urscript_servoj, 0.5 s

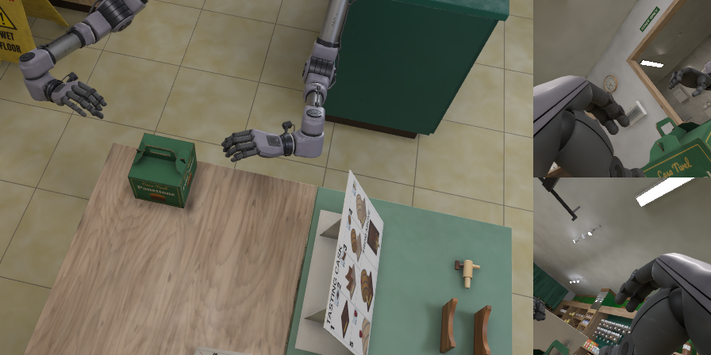R joints 42 45 50 141 -89 -80, 589 -405 249, 40 86 -31, 13 28 95, 50, tips 15 14 124, 23 79 125, 5 79 125, -14 79 122, -35 80 110. L joints 30 -7 88 82 -68 -63, 618 -31 186, 31 -83 -47, -16 44 -88, 50, tips 15 -14 124, 23 -79 125, 5 -79 125, -14 -79 122, -35 -80 109. Torso joints 399. Base. Camera 1407 112 1488, -48 -2 -87, -14 99 5
servoj([0.7358, 0.7807, 0.8672, 2.4639, -1.5600, -1.3951]) # right
rq_move(122) # right
set_thumb([0.015, 0.014, 0.124]) # right
set_index([0.023, 0.079, 0.125]) # right
set_middle([0.005, 0.079, 0.125]) # right
set_ring([-0.014, 0.079, 0.122]) # right
set_little([-0.035, 0.080, 0.110]) # right
servoj([0.5295, -0.1138, 1.5329, 1.4269, -1.1783, -1.1031]) # left
rq_move(123) # left
set_thumb([0.015, -0.014, 0.124]) # left
set_index([0.023, -0.079, 0.125]) # left
set_middle([0.005, -0.079, 0.125]) # left
set_ring([-0.014, -0.079, 0.122]) # left
set_little([-0.035, -0.080, 0.109]) # left
set_torso([0.399])
set_base([0.000, 0.000, 0.0000])

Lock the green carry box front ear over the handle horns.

halt
